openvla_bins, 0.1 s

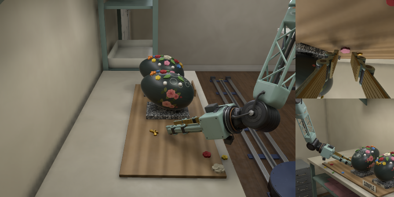R 110 111 1019, -65 17 74, -67 32 -67, 37. Base. Camera 1446, -1 -90 -43

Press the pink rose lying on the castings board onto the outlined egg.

126 128 131 128 128 128 54 128 128 128
